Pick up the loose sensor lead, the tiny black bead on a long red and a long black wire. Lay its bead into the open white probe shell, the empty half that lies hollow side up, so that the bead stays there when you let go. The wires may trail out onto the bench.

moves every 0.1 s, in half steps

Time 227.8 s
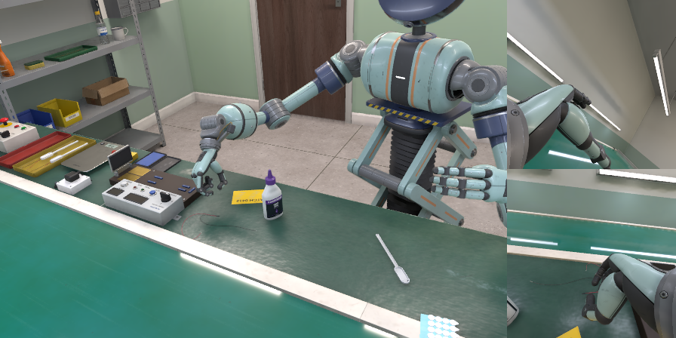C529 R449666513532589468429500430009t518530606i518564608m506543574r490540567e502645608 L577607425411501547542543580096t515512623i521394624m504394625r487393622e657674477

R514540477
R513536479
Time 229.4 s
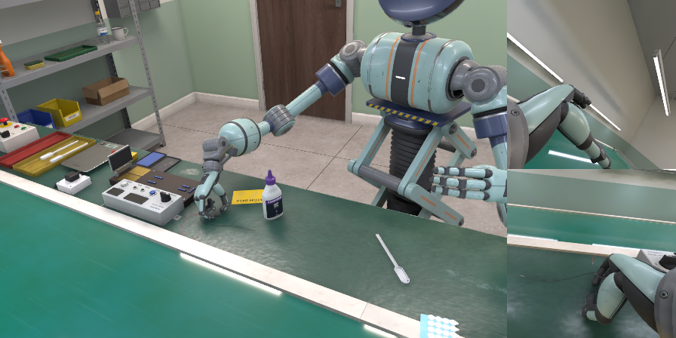C529 R449681505532589468429500430009t518530606i518564608m506543574r490540567e506648600 L577607425411501547542543580096t515512623i521394624m504394625r487393622e657674477

R501506499
R504502501
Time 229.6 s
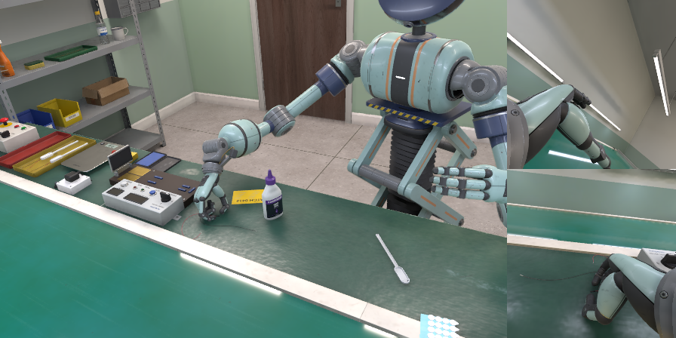C529 R449682504532589468429500430009t518530606i518564608m506543574r490540567e506648600 L577607425411501547542543580096t515512623i521394624m504394625r487393622e657674477

hold
hold
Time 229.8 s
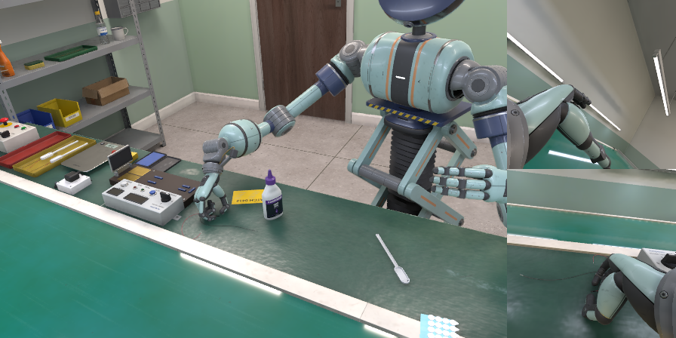C529 R449682504532589468429500430009t518530606i518564608m506543574r490540567e506648600 L577607425411501547542543580096t515512623i521394624m504394625r487393622e657674477

R503498503
hold
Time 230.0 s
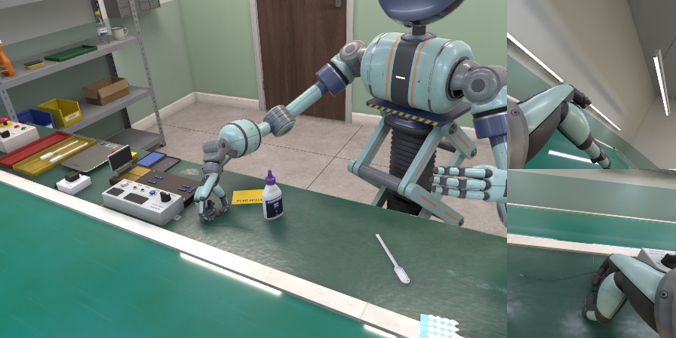C529 R449682504532589468429500430009t518530606i518564608m506543574r490540567e506648600 L577607425411501547542543580096t515512623i521394624m504394625r487393622e657674477

R503498503
R501500504
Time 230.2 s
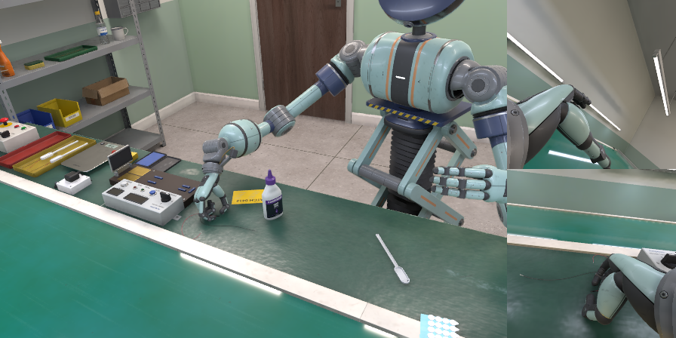C529 R449682504532589468429500430009t518530606i518564607m506543574r490540567e506648600 L577607425411501547542543580096t515512623i521394624m504394625r487393622e657674477

Rt500503500i500497500
Rt500505500i501496500
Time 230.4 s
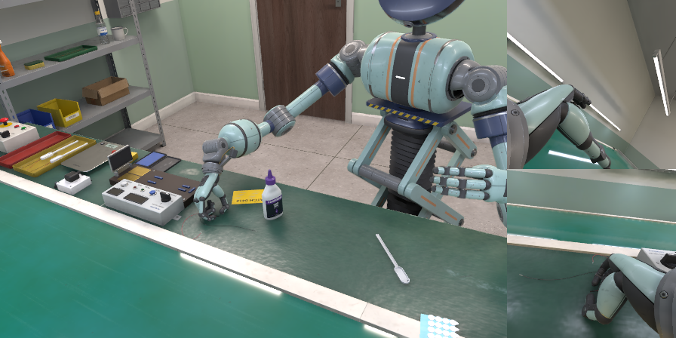C529 R449682505532589468429500430007t518531606i518563608m506543574r490540567e506648600 L577607425411501547542543580096t515512623i521394624m504394625r487393622e657674477

Ri501495500
Ri500495500
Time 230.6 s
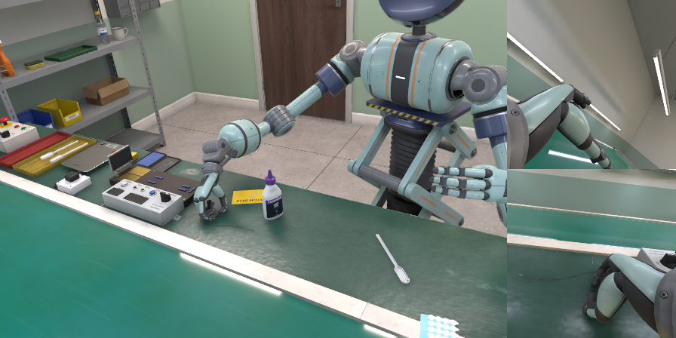C529 R449682505532589468429500430003t518534606i519560607m506543574r490540567e506648600 L577607425411501547542543580096t515512623i521394624m504394625r487393622e657674477

Ri500495500
Rt499502500i500496500
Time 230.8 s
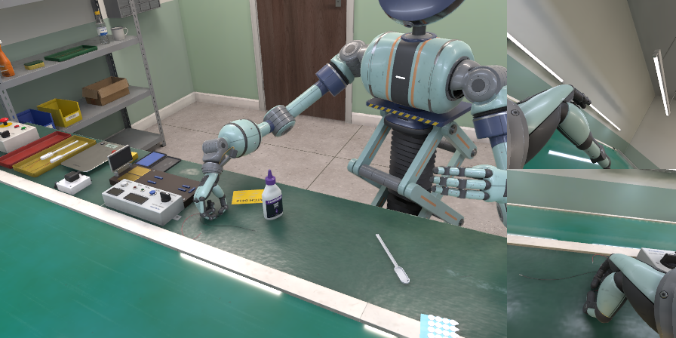C529 R449682505532589468429500430001t518535606i518557608m506543574r490540567e506648600 L577607425411501547542543580096t515512623i521394624m504394625r487393622e657674477

Rt499502500i500495500
Rt499503500i500496500
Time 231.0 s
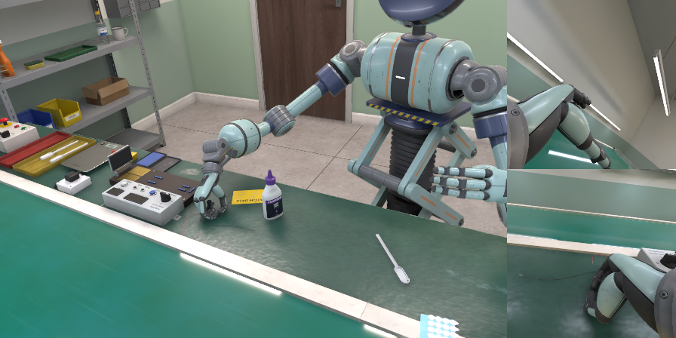C529 R449682505532589468429500430000t518536606i519555608m506543574r490540567e506648600 L577607425411501547542543580096t515512623i521394624m504394625r487393622e657674477

Ri501496500
Rt500503500i501496500
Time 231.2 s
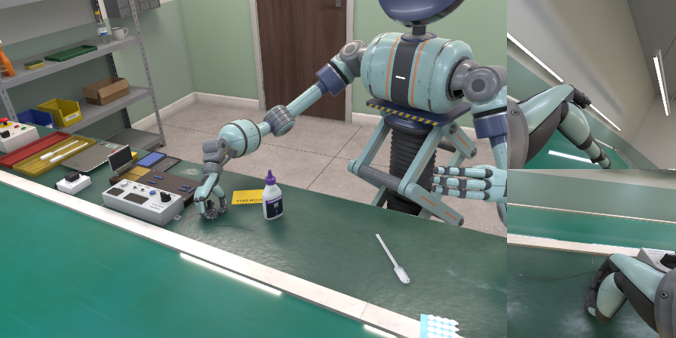C529 R449682505532589468429500430000t518537606i519553608m506543574r490540567e506648600 L577607425411501547542543580096t515512623i521394624m504394625r487393622e657674477

Rt500503500i501496499
Rt499504500i500496499
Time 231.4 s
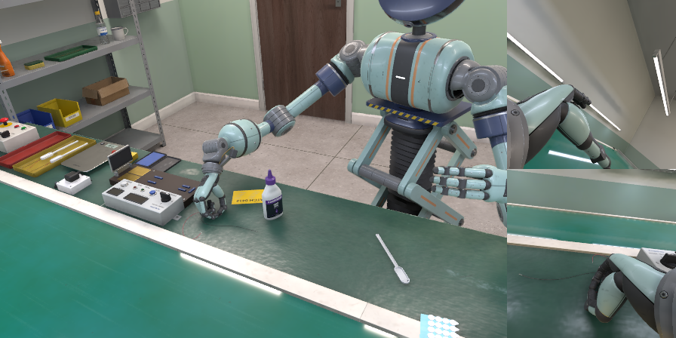C529 R449682505532589468429500430000t518538606i520551608m506543574r490540567e506648600 L577607425411501547542543580096t515512623i521394624m504394625r487393622e657674477

Rt500499500i500499500
Rt500502498i500497498m500500499r500500498
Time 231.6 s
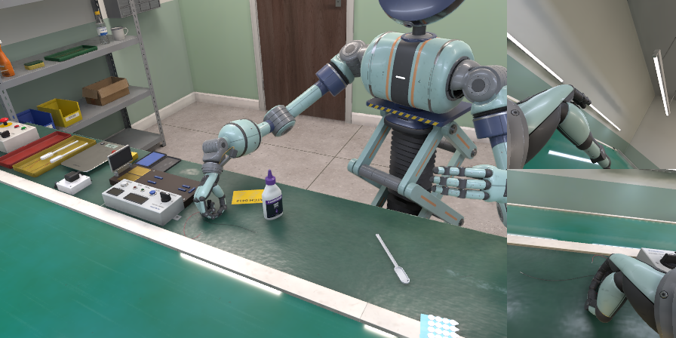C529 R449682505532589468429500430000t518538606i519551608m506543574r490540567e506648600 L577607425411501547542543580096t515512623i521394624m504394625r487393622e657674477

Rt500504498i501495497m500500497r500500497
hold
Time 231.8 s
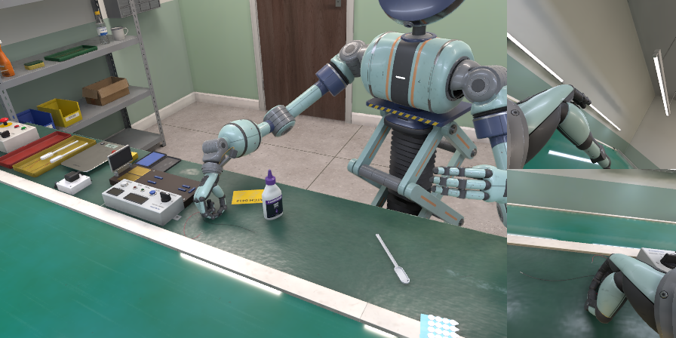C529 R449682505532589468429500430000t518538606i519551608m506543572r490540564e506648600 L577607425411501547542543580096t515512623i521394624m504394625r487393622e657674477

Ri501496498m500500497r500500497
Rm500500497r500500497
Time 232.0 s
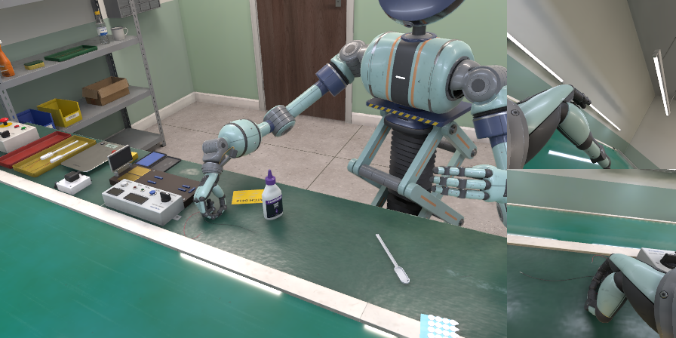C529 R449682505532589468429500430000t518538606i520551608m506543571r490540563e506648600 L577607425411501547542543580096t515512623i521394624m504394625r487393622e657674477

Rm500500497r500500497
hold
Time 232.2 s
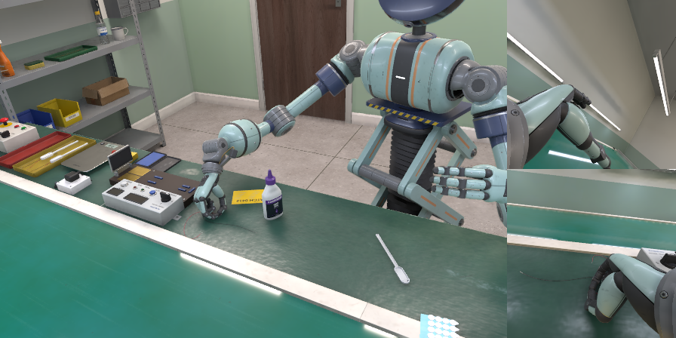C529 R449682505532589468429500430000t518538606i520551608m506543569r490540561e506648600 L577607425411501547542543580096t515512623i521394624m504394625r487393622e657674477

Rm500500497r500500497
R503496503
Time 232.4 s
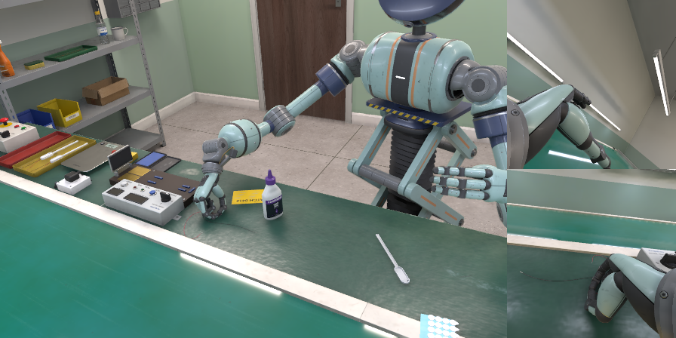C529 R449682505532589468429500430000t518538606i520551608m506543567r490540559e506648600 L577607425411501547542543580096t515512623i521394624m504394625r487393622e657674477

R503488503
R503480503m500501498r500501499
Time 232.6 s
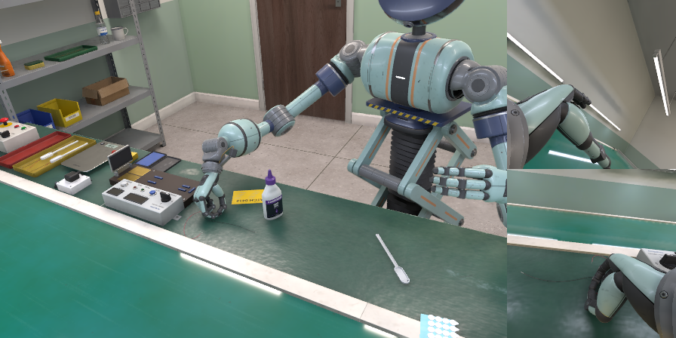C529 R449681505532589468429501430000t518538606i520551608m506543566r490540558e506648600 L577607425411501547542543580096t515512623i521394624m504394625r487393622e657674477

R504476501t500502499i500497498m500501499r500502500
R504478501m500500501r500501501
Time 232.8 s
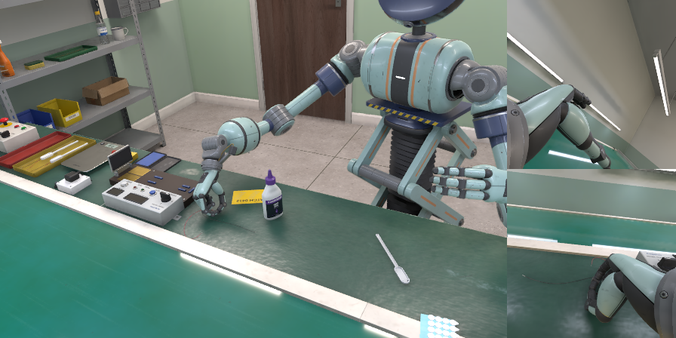C529 R449679505532589468429501430000t518538606i519551608m506544565r490542558e505647600 L577607425411501547542543580096t515512623i521394624m504394625r487393622e657674477

R503478503
R503480503m500500502r500500502
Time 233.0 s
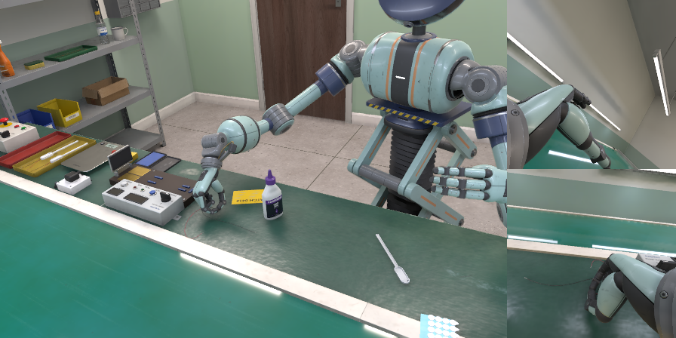C529 R449677505532589468429500430000t518538606i519551608m506544566r490542559e505647600 L577607425411501547542543580096t515512623i521394624m504394625r487393622e657674477

hold
hold
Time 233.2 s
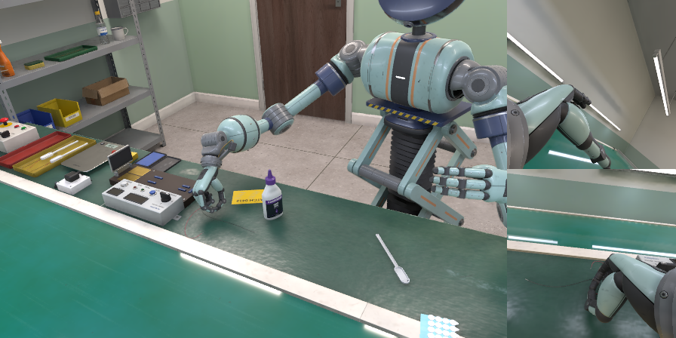C529 R449677505532589468429500430000t518538606i519551608m506544567r490542560e505646600 L577607425411501547542543580096t515512623i521394624m504394625r487393622e657674477

hold
R513484487
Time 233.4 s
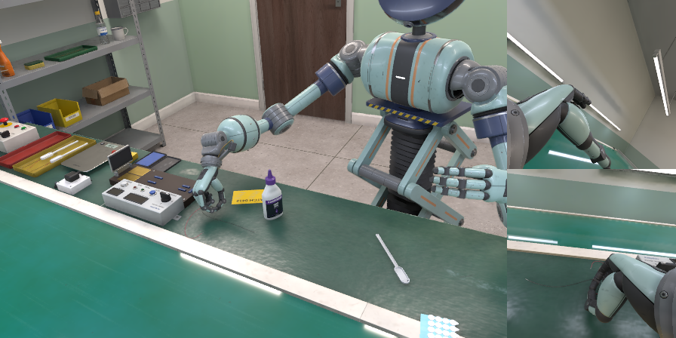C529 R449677505532589468429500430000t518538606i519551608m506544567r490542560e505646600 L577607425411501547542543580096t515512623i521394624m504394625r487393622e657674477

R524468470500500503500
R538450450501498504500
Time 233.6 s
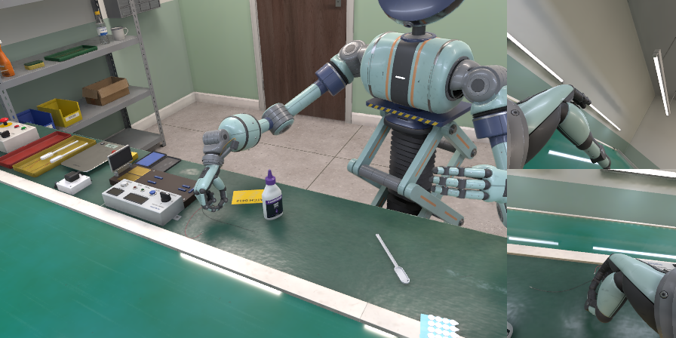C529 R451674501531589468429500430000t518538606i519551608m506544567r490542560e505646598 L577607425411501547542543580096t515512623i521394624m504394625r487393622e657674477

R549440439503496503500
R554436432504496504500
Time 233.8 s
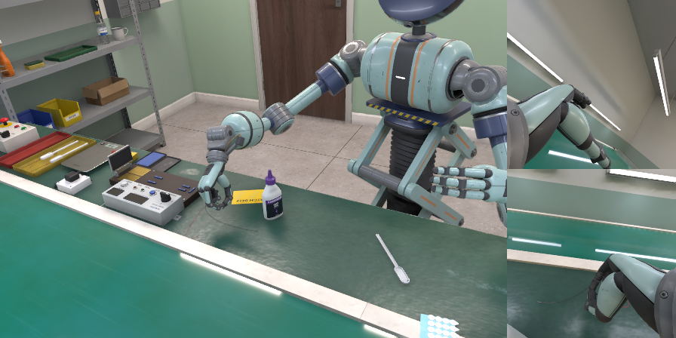C529 R457666493531590470430500428000t518538606i519551608m506544567r490542560e505643594 L577607425411501547542543580096t515512623i521394624m504394625r487393622e657674477

R556440429503496506500
R562448429503496506500
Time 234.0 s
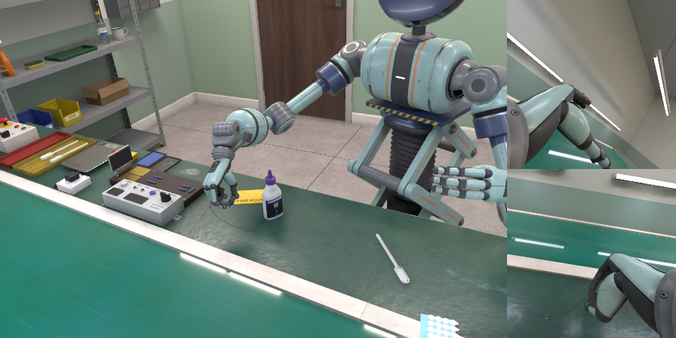C529 R463660485529591471431499427000t518538606i519551608m506544567r490542560e506640588 L577607425411501546542543580096t515512623i521394624m504394625r487393622e657674477

R566458428504496504500
R571462426504496504500
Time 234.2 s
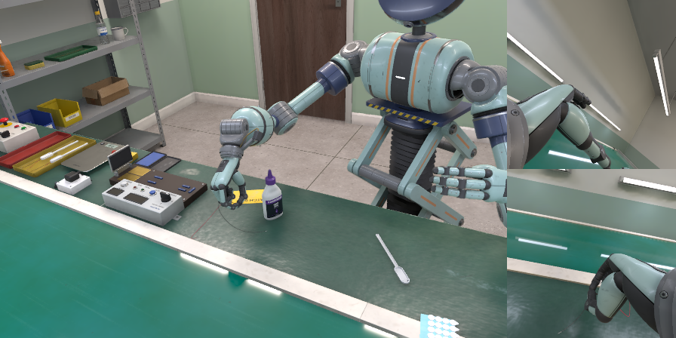C529 R470656477529592474432500426000t518538606i519551608m506544567r490542560e507637581 L577607425411501546542543580096t515512623i521394624m504394625r487393622e657674477

R572466428504496504500
R578474431503496506500e530464431
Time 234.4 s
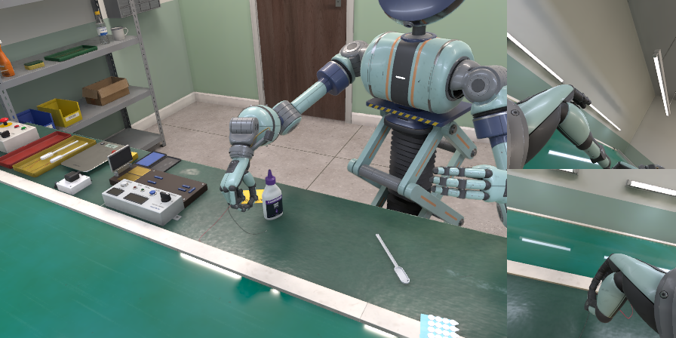C529 R477653469528593475433500425000t518538606i519551608m506544567r490542560e510634575 L577607425411501546542543580096t515512623i521394624m504394625r487393622e657674477

R583482436503494506500
R588488440503494506500
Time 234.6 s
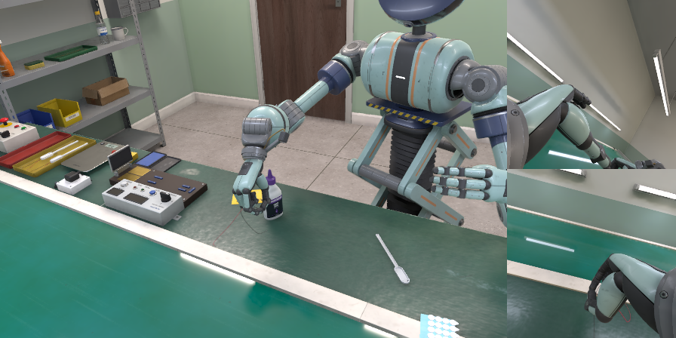C529 R486652462526594477435500424000t518538606i519551608m506544567r490542560e512632569 L577607425411501546542543580096t515512623i521394624m504394625r487393622e657674477

R590498446504496504500
R593516460504496504500e528490460
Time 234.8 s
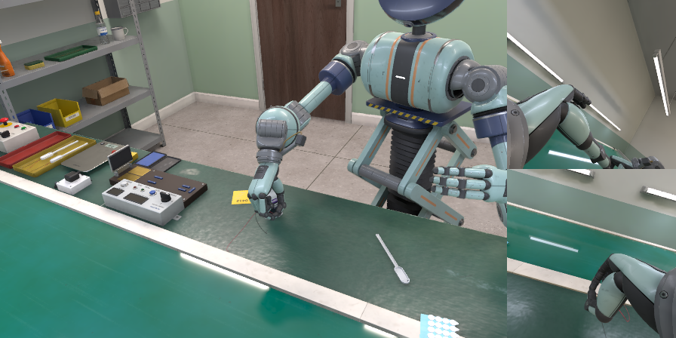C529 R495652456525595479436500423000t518538606i519551608m506544567r490542560e516631564 L577607425411501547542543580096t515512623i521394624m504394625r487393622e657674477

R593536477e520506480
R586552496501498501500
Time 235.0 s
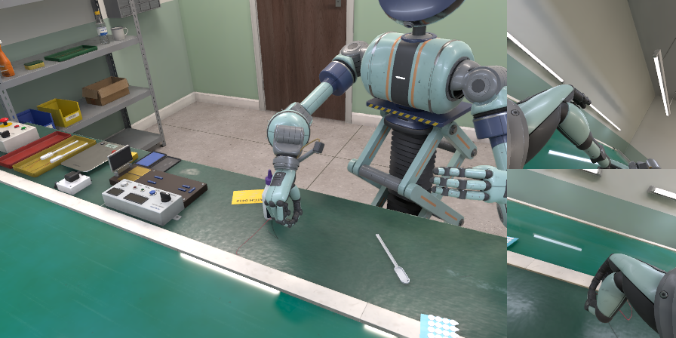C529 R503656454524595480437500423000t518538606i519551608m506544567r490542560e518632563 L577607425411501547542543580096t515512623i521394624m504394625r487393622e657674477

R585560506501498501500
R582568508501498501500
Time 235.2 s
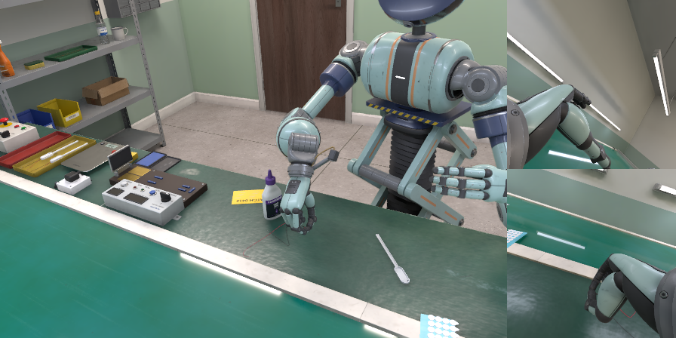C529 R513664454523595481437500422000t518538606i519551608m506544567r490542560e520637563 L577607425411501547542543580096t515512623i521394624m504394625r487393622e657674477

R578570504e518530501
R562566494500498500500e513510493
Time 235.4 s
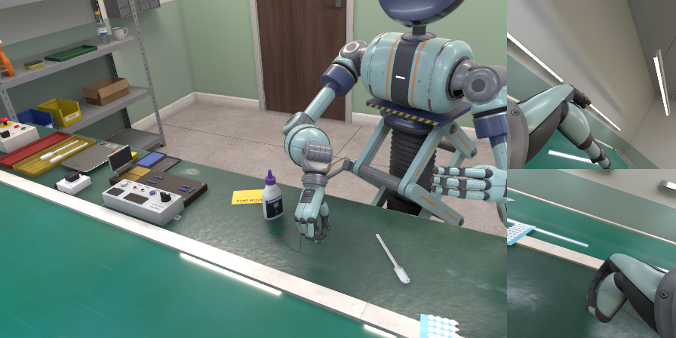C529 R521672454523596482438500422000t518538606i519551608m506544567r490542560e522642564 L577607425411501547542543580096t515512623i521394624m504394625r487393622e657674477

R541556487e511494483
R527544484e511484477
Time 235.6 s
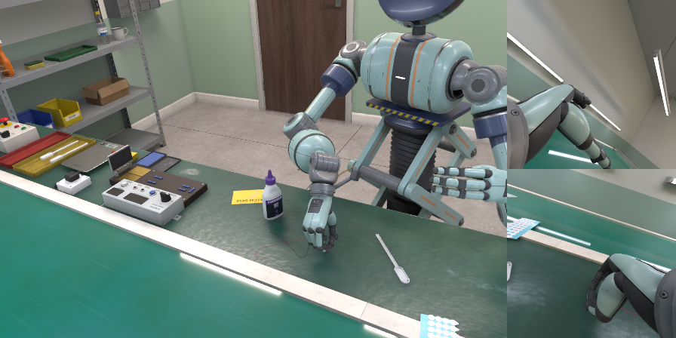C529 R525678452523596482438500422000t518538606i519551608m506544567r490542560e522642564 L577607425411501547542543580096t515512623i521394624m504394625r487393622e657674477

R516530484e510480476
R510518490e508484480
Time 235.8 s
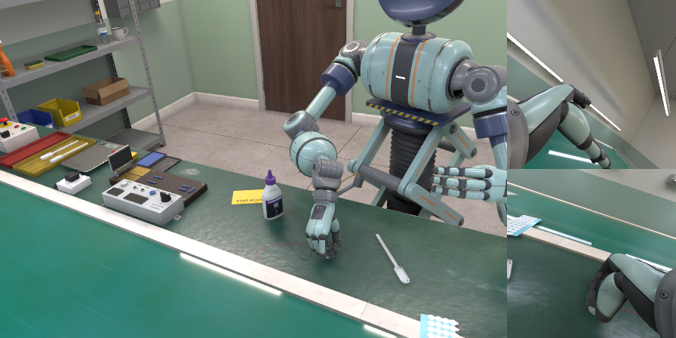C529 R526680450523596482438500422000t518538606i519551608m506544567r490542560e522640562 L577607425411501546542543580096t515512623i521394624m504394625r487393622e657674477

R506510497e507488484
R504502499e504486487
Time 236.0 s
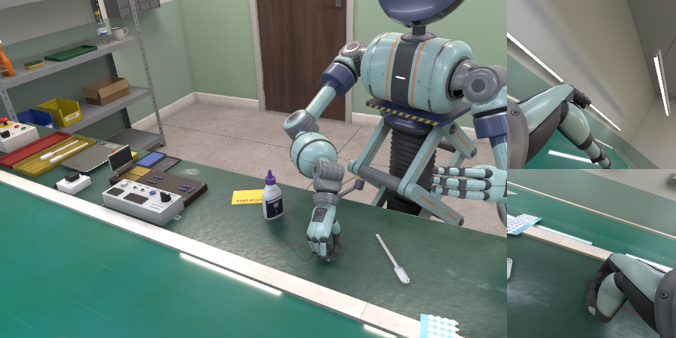C529 R526682450523596482438500422000t518538606i519551608m506544567r490542560e522639561 L577607425411501546542543580096t515512623i521394624m504394625r487393622e657674477

Re504488487
hold
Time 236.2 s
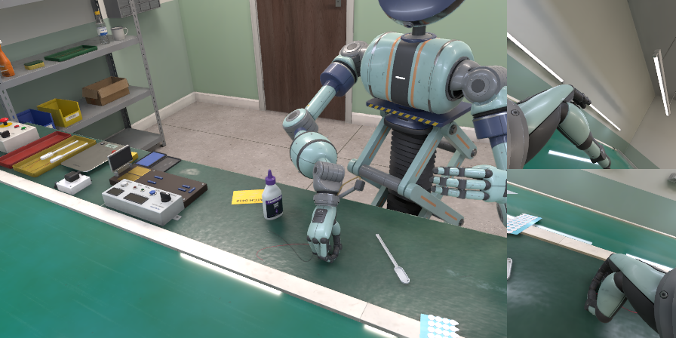C529 R526682449523595481438500422000t518538606i519551608m506544567r490542560e522637561 L577607425411501547542543580096t515512623i521394624m504394625r487393622e657674477

hold
hold
Rm500500501r500499500
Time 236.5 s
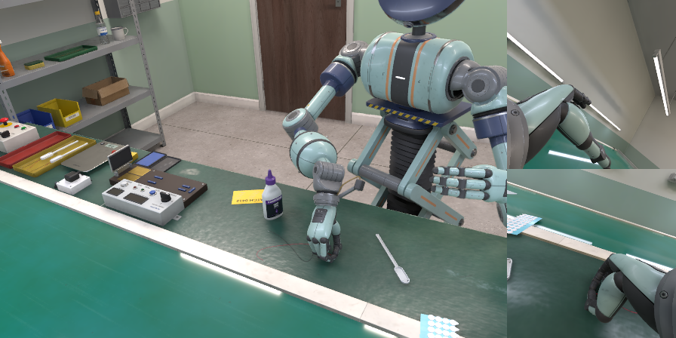C529 R526682449523595481438500422000t518538606i519551608m506544567r490542560e522637561 L577607425411501547542543580096t515512623i521394624m504394625r487393622e657674477

Rt500500499i500501499m500500502r500499502
Rt500496500i499507500m500499504r500499504
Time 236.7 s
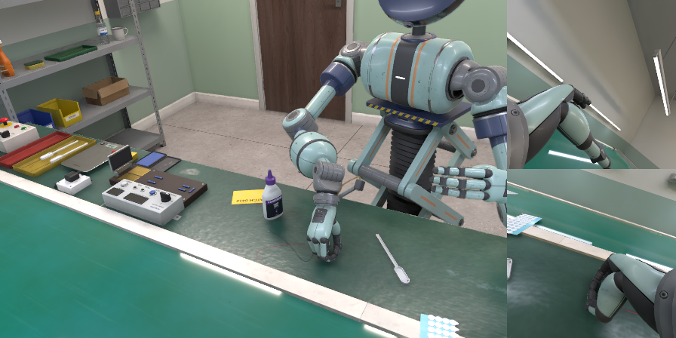C529 R526682449523595481438500422000t518538606i519552607m506544568r490541561e522637561 L577607425411501547542543580096t515512623i521394624m504394625r487393622e657674477

Rt500493501i499511500m500499504r500499505
Rm500499504
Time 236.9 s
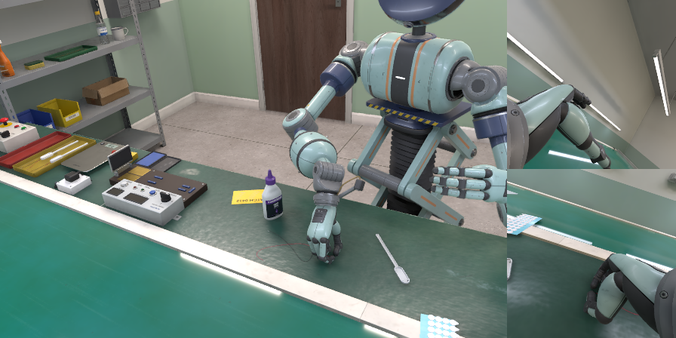C529 R526682449523595481438500422002t518533607i518559608m506543571r490540565e522637561 L577607425411501547542543580096t515512623i521394624m504394625r487393622e657674477

Rt500496500i499506500m500500502
Rm500500502r500500501
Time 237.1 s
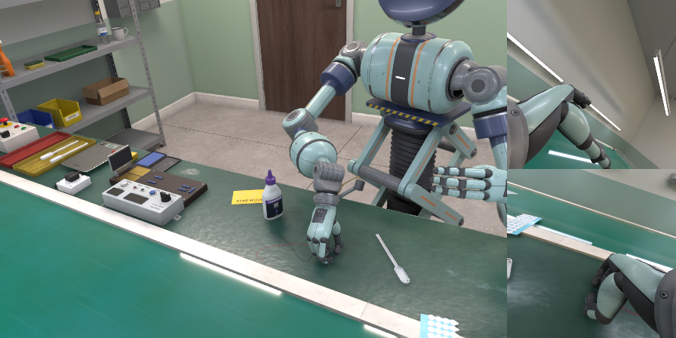C529 R526682449523595481438500422006t518531607i518562608m506543573r490540566e522637561 L577607425411501547542543580096t515512623i521394624m504394625r487393622e657674477

Rm500501502
hold
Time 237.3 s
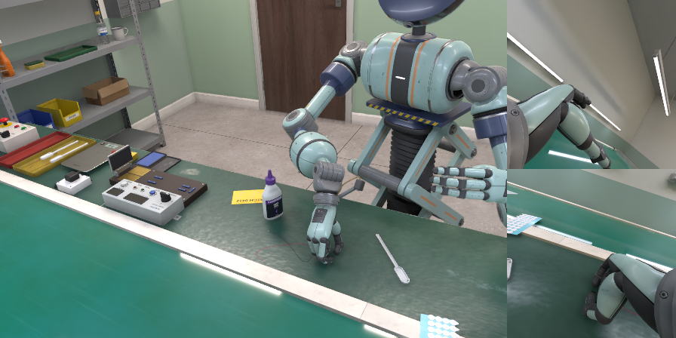C529 R526682449523595481438500422007t518531606i518563608m506543574r490540566e522637561 L577607425411501547542543580096t515512623i521394624m504394625r487393622e657674477

hold
R503494503 L503494503
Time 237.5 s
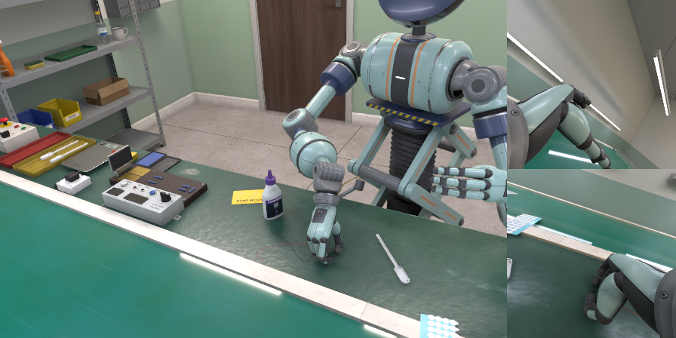C529 R526682449523595481438500422007t518531606i518563608m506544574r490540566e522637561 L577607425411501547542543580096t515512623i521394624m504394625r487393622e657674477

R503480503e508480492 L503482503e489480494
R501464504e508462492 L504464501e489462494
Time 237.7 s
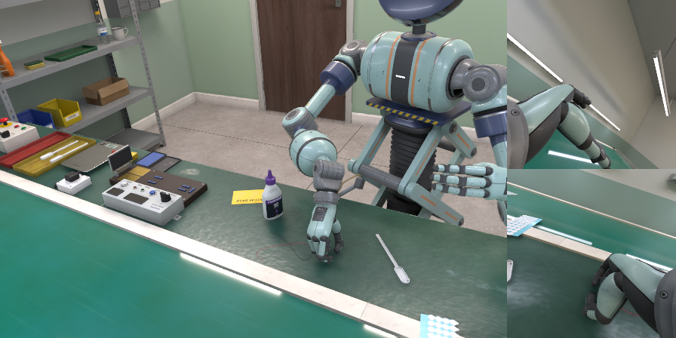C529 R526679449523595481438500422007t518531606i518563608m506544574r490540566e522636561 L577605425412501547542543580096t515512623i521394624m504394625r487393622e657673477

R501448504e508452492 L504450501e490450493
R504446504e508452489 L503446503e490450490
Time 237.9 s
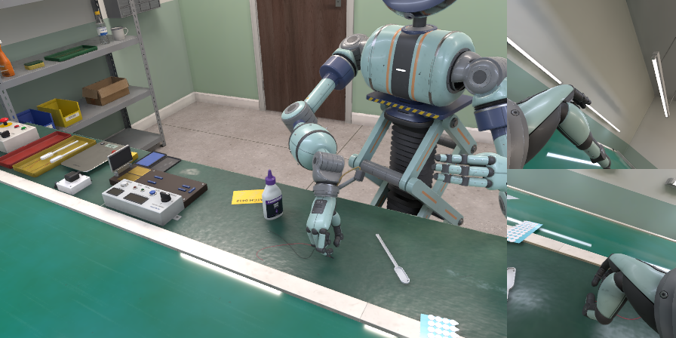C529 R526675449523595481438500422007t518531606i518563608m506544574r490540566e521631561 L577600425411501547542543580096t515512623i521394624m504394625r487393622e657668477

R503450503e508454489 L501450501e490452490
R503456503501498501500e510456490 L501456501e490454493
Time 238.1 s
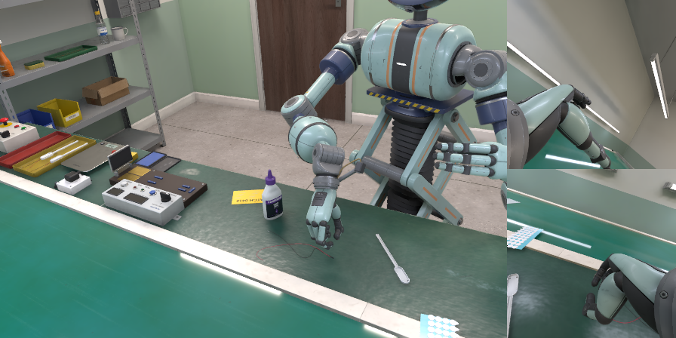C529 R526669449523596482438500422007t518531606i518563608m506544574r490540566e521626561 L577594425411501546542543580096t515512623i521394624m504394625r487393622e657663476

R503464503e511460491 L501464501e489458497
R503476503500500500500e513468490 L503476503e487466501
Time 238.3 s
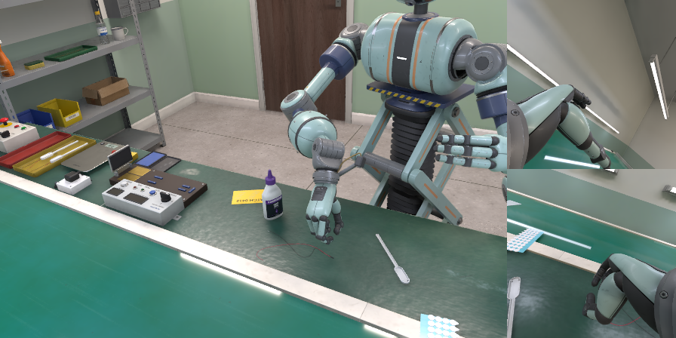C529 R526665449523596482439500421007t518531606i518563608m506544574r490540566e521621561 L577590425411501547542543580096t515512623i521394624m504394625r487393622e657658476

hold
hold
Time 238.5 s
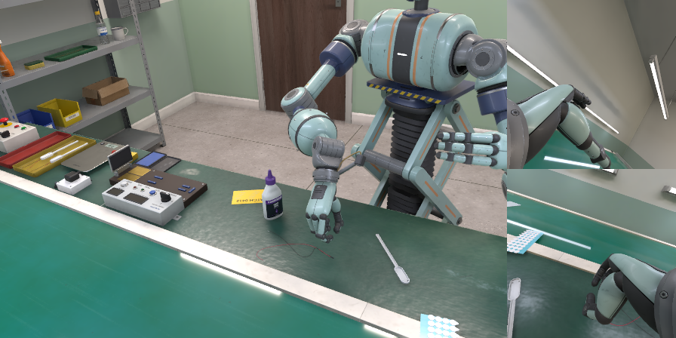C529 R526665449523596482438500421007t518531606i518563608m506544574r490540566e522619561 L577590425411501546542543580096t515512623i521394624m504394625r487393622e657656477

hold
hold
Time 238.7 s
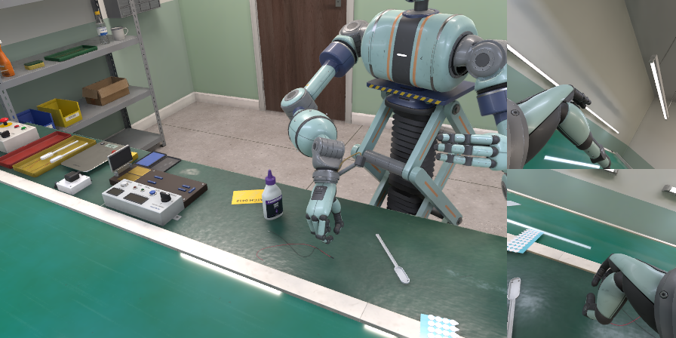C529 R526665449523596482438500421007t518531606i518563608m506544574r490540566e522620561 L577590425411501547542543580096t515512623i521394624m504394625r487393622e657657477

hold
hold
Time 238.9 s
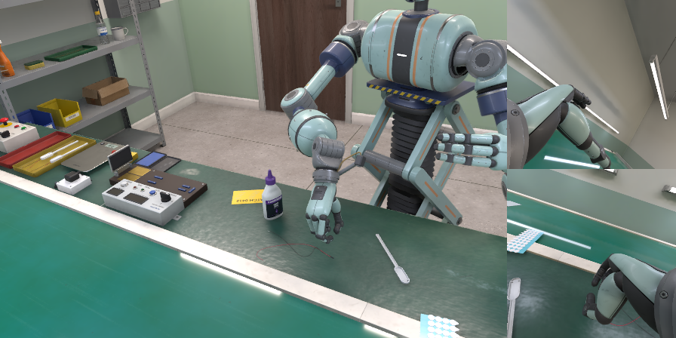C529 R526665449523596482438500421007t518531606i518563608m506544574r490540566e522620561 L577590425411501547542543580096t515512623i521394624m504394625r487393622e657657477

hold
hold
